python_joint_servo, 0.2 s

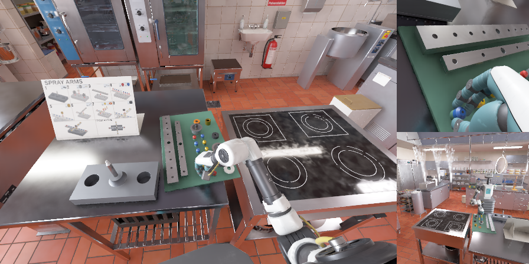R joints 7 22 112 -144 87 161, 412 -161 31, -7 -5 -100, 86 51 -8, 10, tips 14 36 124, 24 61 126, 4 60 125, -10 43 56, -22 42 51. Torso joints 435. Base. Head -17 44. Camera 72 -28 622, 69 -21 -69, -29 -96 0
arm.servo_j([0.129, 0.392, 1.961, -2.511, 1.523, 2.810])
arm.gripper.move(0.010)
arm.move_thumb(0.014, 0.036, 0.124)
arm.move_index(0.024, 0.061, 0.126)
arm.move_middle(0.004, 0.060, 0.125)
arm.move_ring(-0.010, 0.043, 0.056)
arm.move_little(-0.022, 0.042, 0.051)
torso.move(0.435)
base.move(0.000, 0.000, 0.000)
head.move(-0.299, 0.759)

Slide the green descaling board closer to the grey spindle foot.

arm.servo_j([0.132, 0.392, 1.959, -2.509, 1.528, 2.811])
arm.gripper.move(0.017)
arm.move_thumb(0.014, 0.032, 0.124)
arm.move_index(0.023, 0.066, 0.126)
arm.move_middle(0.003, 0.065, 0.125)
arm.move_little(-0.021, 0.041, 0.051)
head.move(-0.298, 0.758)
